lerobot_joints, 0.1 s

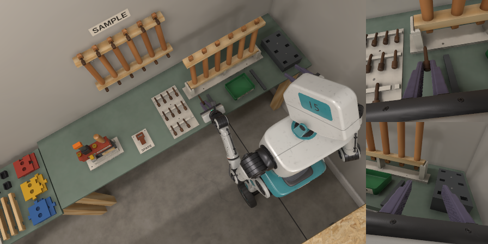R joints -34 2 23 137 55 -39 -41, 421 -297 134, 95 17 -26, 17 -99 0, 70. L joints 0 5 -6 121 -1 -72 8, 533 223 73, 76 -1 -64, -1 -100 0, 17. Torso joints 386. Base. Camera -54 480 1631, 33 -6 -94, -48 -87 -12
{"right_j1.pos": -33.9, "right_j2.pos": 1.6, "right_j3.pos": 23.4, "right_j4.pos": 136.6, "right_j5.pos": 55.2, "right_j6.pos": -39.0, "right_j7.pos": -40.7, "right_grip.pos": 54, "left_j1.pos": 0.4, "left_j2.pos": 5.2, "left_j3.pos": -6.4, "left_j4.pos": 121.5, "left_j5.pos": -1.2, "left_j6.pos": -71.8, "left_j7.pos": 8.0, "left_grip.pos": 13, "t1.pos": 386.4, "forward.pos": 0.0, "left.pos": 0.0, "turn_left.pos": 0.0}

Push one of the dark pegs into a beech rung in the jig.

{"right_j1.pos": -34.0, "right_j2.pos": 1.6, "right_j3.pos": 23.4, "right_j4.pos": 136.6, "right_j5.pos": 55.3, "right_j6.pos": -38.9, "right_j7.pos": -40.8, "right_grip.pos": 54, "left_j1.pos": 6.1, "left_j2.pos": 2.3, "left_j3.pos": -8.8, "left_j4.pos": 115.7, "left_j5.pos": -4.7, "left_j6.pos": -72.1, "left_j7.pos": 9.3, "left_grip.pos": 0, "t1.pos": 386.4, "forward.pos": 0.0, "left.pos": -0.2, "turn_left.pos": 0.0}
